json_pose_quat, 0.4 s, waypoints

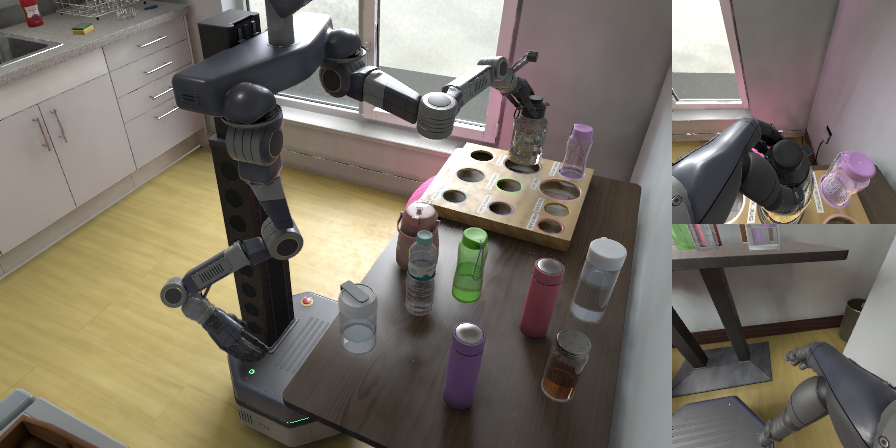R 62 -300 608, 27 54 -80, 89 -45 0, 96, tips 15 -12 123, 21 106 124, 4 106 125, -13 107 122, -28 104 102. L 545 583 990, 61 13 -78, 21 -98 1, 61, tips 15 -9 125, 21 -84 126, 4 -86 126, -13 -81 122, -28 -81 110. Base. Camera 740 -1051 1692, -39 71 -59, 89 46 -3
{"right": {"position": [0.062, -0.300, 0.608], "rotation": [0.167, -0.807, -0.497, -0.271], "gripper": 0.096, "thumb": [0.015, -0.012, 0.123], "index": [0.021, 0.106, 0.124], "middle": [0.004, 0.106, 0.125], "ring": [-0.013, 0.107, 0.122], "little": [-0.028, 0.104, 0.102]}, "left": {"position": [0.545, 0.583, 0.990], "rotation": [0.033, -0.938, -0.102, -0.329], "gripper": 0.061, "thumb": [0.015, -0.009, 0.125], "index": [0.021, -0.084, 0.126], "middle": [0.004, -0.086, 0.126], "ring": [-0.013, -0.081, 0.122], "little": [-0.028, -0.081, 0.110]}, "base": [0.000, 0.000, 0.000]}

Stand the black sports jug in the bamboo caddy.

{"right": {"position": [0.062, -0.301, 0.607], "rotation": [0.168, -0.807, -0.496, -0.272]}, "left": {"position": [0.544, 0.585, 0.980], "rotation": [0.033, -0.938, -0.102, -0.330], "gripper": 0.046, "thumb": [0.018, -0.044, 0.117], "index": [0.020, -0.064, 0.123], "middle": [0.004, -0.074, 0.123], "ring": [-0.012, -0.076, 0.121]}}
